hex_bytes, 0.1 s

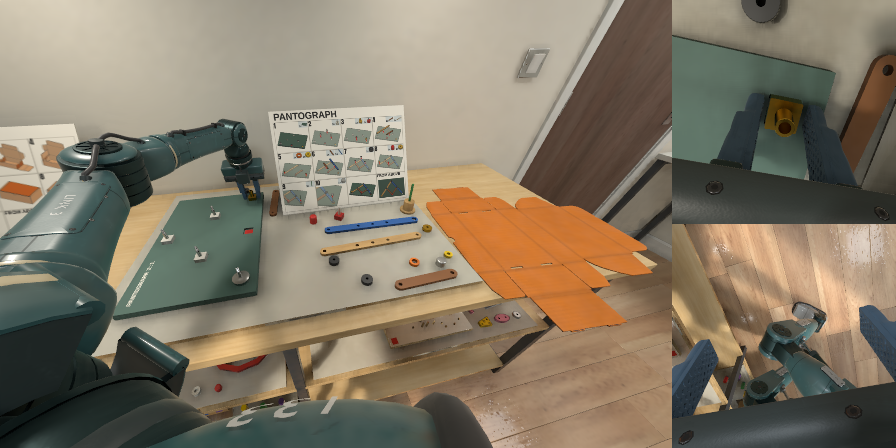R 482 315 -58, 0 100 0, 17 0 -99, 110. L -276 383 634, -4 98 18, 98 0 20, 32. Base. Camera 427, 0 63 78, 100 0 0

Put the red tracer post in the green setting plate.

8008008008008008000007BD8007737FA7F082AB5F800800800
